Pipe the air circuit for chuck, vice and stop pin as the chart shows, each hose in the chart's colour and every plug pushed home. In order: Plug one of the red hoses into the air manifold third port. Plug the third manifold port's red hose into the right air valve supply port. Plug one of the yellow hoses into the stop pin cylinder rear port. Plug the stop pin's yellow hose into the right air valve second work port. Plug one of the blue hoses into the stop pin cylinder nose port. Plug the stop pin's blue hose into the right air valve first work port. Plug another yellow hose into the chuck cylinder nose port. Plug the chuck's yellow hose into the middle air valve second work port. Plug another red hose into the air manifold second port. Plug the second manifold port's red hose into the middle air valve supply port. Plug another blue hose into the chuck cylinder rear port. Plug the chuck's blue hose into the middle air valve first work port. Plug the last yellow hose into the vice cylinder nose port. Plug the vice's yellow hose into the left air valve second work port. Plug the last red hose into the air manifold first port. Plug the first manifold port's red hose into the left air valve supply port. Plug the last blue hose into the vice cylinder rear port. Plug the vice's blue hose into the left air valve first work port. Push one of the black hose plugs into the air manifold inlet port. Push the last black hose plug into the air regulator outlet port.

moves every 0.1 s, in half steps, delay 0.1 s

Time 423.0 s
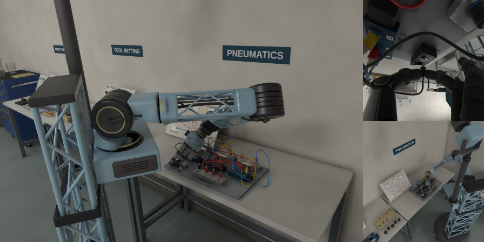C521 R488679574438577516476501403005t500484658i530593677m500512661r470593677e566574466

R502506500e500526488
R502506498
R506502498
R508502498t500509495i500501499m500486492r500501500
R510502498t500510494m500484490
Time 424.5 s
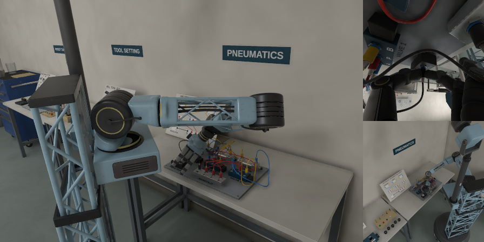C521 R490683574438577516476501403005t500484658i530595676m500513661r470594677e566579464

hold
hold
R500506500
R500500500
R500498500
hold
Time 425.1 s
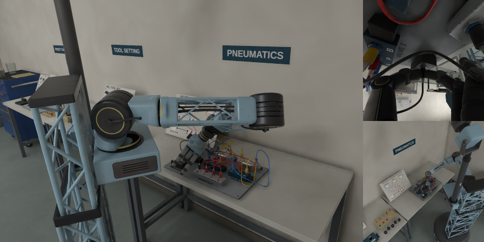C521 R490682574438577516476500403005t500484658i530595676m500512661r470594677e566579464

Rt500513493i500499501m500479487r500499500
Rt500510494i500498501m500483490r500498501
Rt500511493m500480488r500499500
R498498500t500511494m500481489
Rt500511493i500500499m500480488
R498500500t500514491i500501499m500477485r500501499
R498506500t500515490m500475483
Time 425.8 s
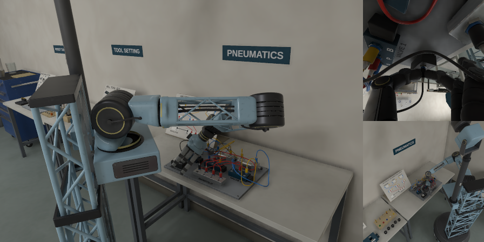C521 R490682574438577516476500403005t500484658i530593677m500512661r470593677e566579464

R500508502t500514491i500505498m500478485r500504498
R500506502t500506496i500513494m500489492r500513494
R500504504t500497499i500524486m500502497r500523488
Rt500494500i500521487m500507499r500522487
R504496502t500492501i500516489m500508500r500516489
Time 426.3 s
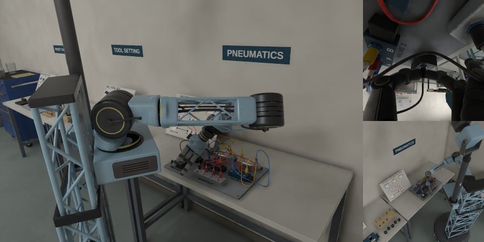C521 R490683574438577516476500403008t500483657i530613666m500515659r470614666e566579464

R510482498t500494501i500511492m500507501r500508494
R518460496t500497500i500509492m500503500
R524442498i500505496r500505495
R528428510m500499500r500504496
R528420528e500478496
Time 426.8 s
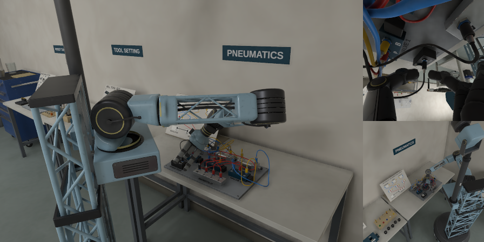C521 R495672574438577516476501403020t500478658i530626656m500521660r470623658e566573461

R524434532t500501500i500499501e500498500
R512466518500500502500t500501500
R502492504
R500500500
hold
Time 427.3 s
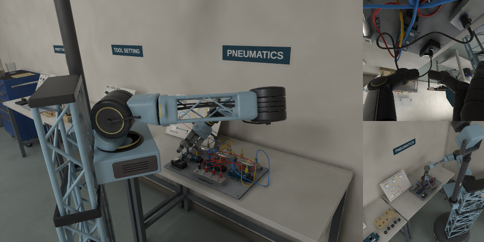C521 R498663578438577516476500403018t500478658i530625657m500520660r470624657e566572461

R502494504t500498500m500502500
R510468518500506496500t500494500m500505500
R518440534496512492500t500491500m500509500
R518438532488520494500t500489500m500511500
R510458520478526498500t500488502m500511502
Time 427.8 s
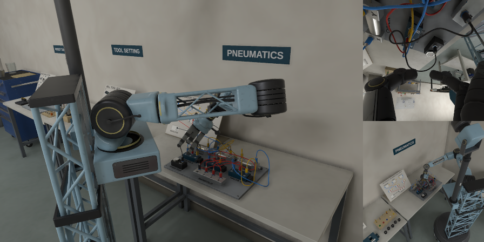C521 R501654583442579518468498405033t500471658i530625657m500527660r470624657e566563464

R508470510474530500500
R506470508474532498500m500505501
R506470506476532498500m500502500
R504470506476534498500
R506468504476534500500
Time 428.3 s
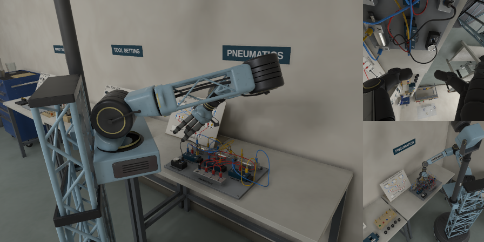C521 R503647585447583516443479420050t500462659i530625657m500535662r470624657e563545470

R504468504476532500500e484442518
R504470504476532498500e482442516
R504470502478534498500
R504468502478534498500
R504466500478534498500
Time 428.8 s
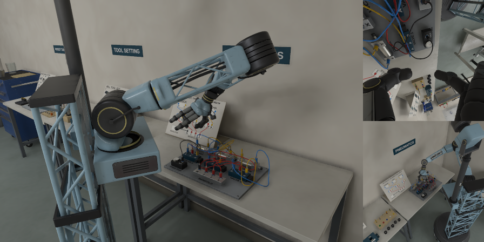C521 R504639586452587513423465447050t500462660i530625657m500535662r470624657e558530474

R504468502480534496500
R504470502480536496500
R506470500480536498500
R510470500480536498500
R510472500482536498500
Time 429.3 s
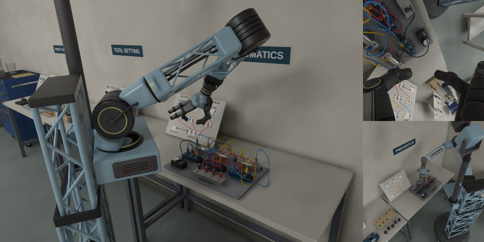C521 R505631586458590512410460480050t500462660i530625657m500535662r470624657e550513478

R510474500484536496500
R514476500484536496500
R516474502484536498500
R516476502484538498500
R516478500484538498500
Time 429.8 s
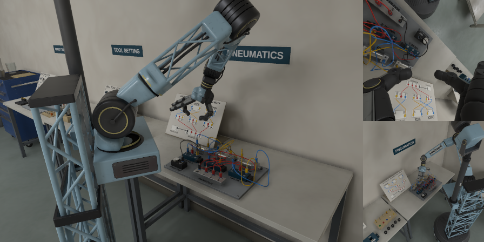C521 R509625587463592511409462516050t500462660i530625657m500535662r470624657e541500481

R518480500484538498500
R520482502484538498500
R522484504486538498500
R520484502486538498500
R522486500486538498500
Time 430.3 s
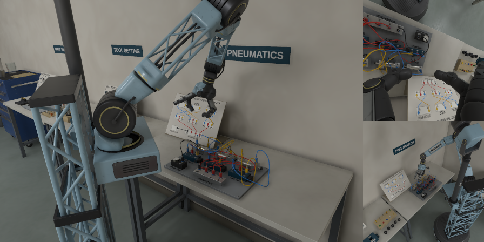C521 R514621587468594510420467550050t500462660i530625657m500535662r470624657e533491484

R522486502486538498500
R522490502486538498500
R524488504488538498500
R522490502488538498500
R524490502488538498500
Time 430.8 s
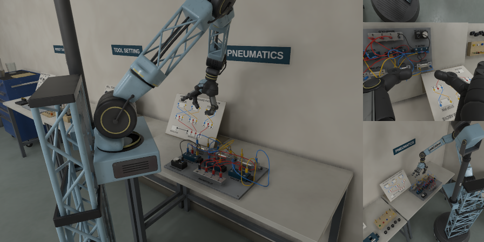C521 R520618588473596509442476577050t500462660i530625657m500535662r470624657e526485487

R522492502488538498500
R522494502488536498500
R516496500492524498500
hold
hold
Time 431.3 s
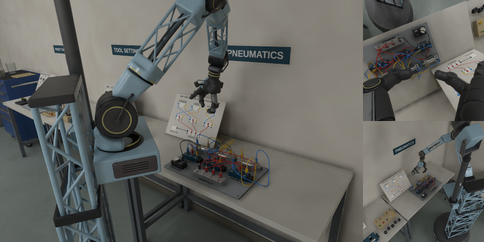C521 R524617588476597508462483591050t500462660i530625657m500535662r470624657e521482491

hold
R508496500496516500500
R518494502490530500500
R524494502488538500500
R524496504488540498500
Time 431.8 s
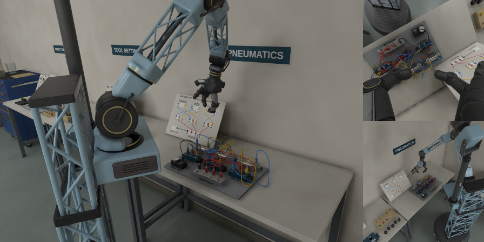C521 R527616588477597507478488597050t500462660i530625657m500535662r470624657e519481493

R524496502490540498500
R522496502490540498500
R524496502490540498500
R526498502488540498500e490498518
R524498502488538498500
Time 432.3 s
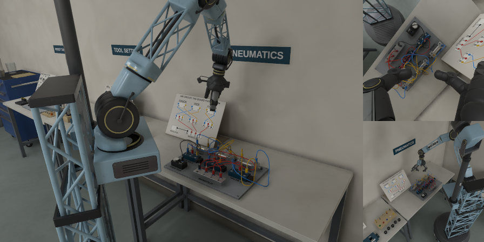C521 R533615589480598505513498599050t500462660i530625657m500535662r470624657e515479497

R524498502490538498500
R524498504490540498500
R522498502490540498500
R524500504490540496500
R524502502490538496500
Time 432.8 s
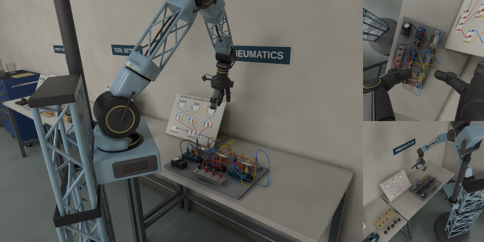C521 R539615590483598502547506588050t500462660i530625657m500535662r470624657e513479502

R522502502490538498500
R524502502490540498500
R524504502490540496500
R522504504490540496500
R522506504490538498500
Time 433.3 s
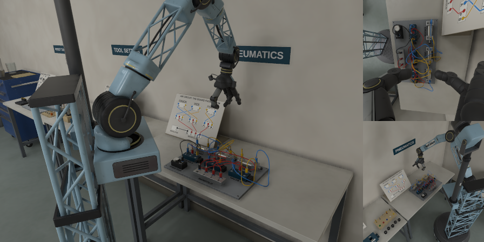C521 R545616590485599499574512566050t500462660i530625657m500535662r470624657e511480508

R522508502490538498500
R522512500490540496500
R518512502490540496500
R516514502490538496500
R518516502490538496500
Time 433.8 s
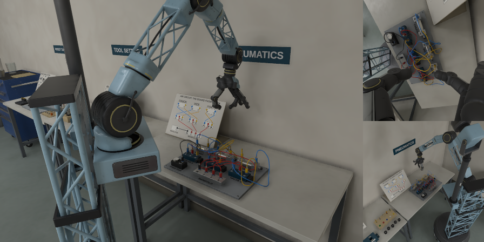C521 R550619591486599495592515535050t500462660i530625657m500535662r470624657e510483514

R516520502488540496500
R512520502488540496500
R508522504488538496500
R506524500488538496500
R506524500488538496500
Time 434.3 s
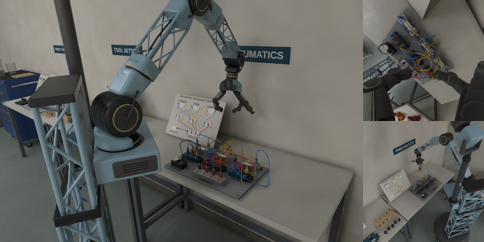C521 R553624591486598490599514500050t500462660i530625657m500535662r470624657e509487522

R506524500488538494500
R504526502488538494500
R504524502488538494500e498522530
R506524502486538494500e498524530
R506524500486538492500
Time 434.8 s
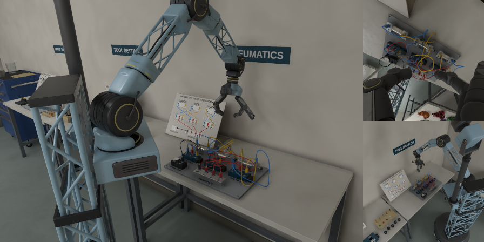C521 R554631591485598484593508465050t500462660i530625657m500535662r470624657e508493530

R504524502488538492500
R502524502488534492500
R504516500492522496500
hold
hold
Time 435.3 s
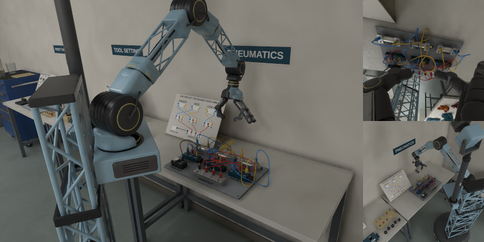C521 R555635592485597479583501444050t500462660i530625657m500535662r470624657e507497536

hold
hold
hold
hold
hold
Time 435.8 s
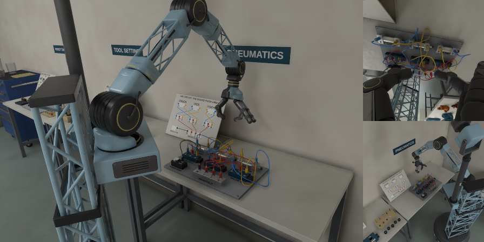C521 R555635591485597479583501444050t500462660i530625657m500535662r470624657e506497536

hold
hold
hold
hold
hold
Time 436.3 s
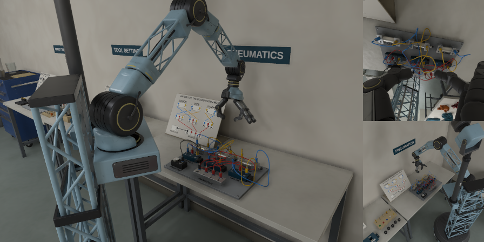C521 R555635591485597479583501444050t500462660i530625657m500535662r470624657e506497536

done
